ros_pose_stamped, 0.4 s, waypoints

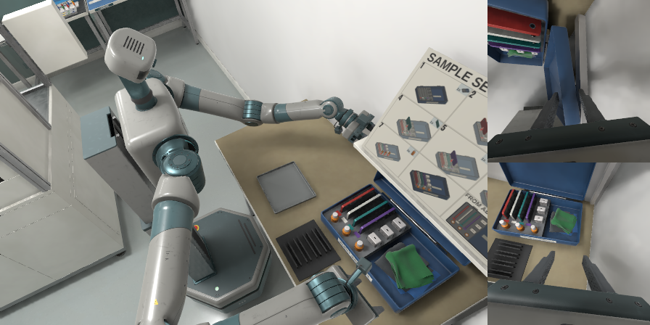R 375 -682 219, 50 -2 -87, 6 -100 5, 69. L 745 -339 234, 38 -88 -30, 89 43 -13, 50. Base. Camera 135 -803 1078, 12 63 -77, 90 -40 -18
right_pose: {position: {x: 0.3746, y: -0.6825, z: 0.2190}, orientation: {x: 0.966, y: 0.034, z: 0.257, w: 0.018}}
right_gripper: {position: 0.0694}
left_pose: {position: {x: 0.7448, y: -0.3393, z: 0.2342}, orientation: {x: 0.397, y: 0.703, z: -0.357, w: 0.470}}
left_gripper: {position: 0.0502}
base: {forward: 0.0000, left: 0.0000, turn_left: 0.000}

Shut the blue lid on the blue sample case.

right_pose: {position: {x: 0.3747, y: -0.6827, z: 0.2188}, orientation: {x: 0.966, y: 0.034, z: 0.257, w: 0.018}}
left_pose: {position: {x: 0.7421, y: -0.3399, z: 0.2345}, orientation: {x: 0.405, y: 0.697, z: -0.355, w: 0.474}}
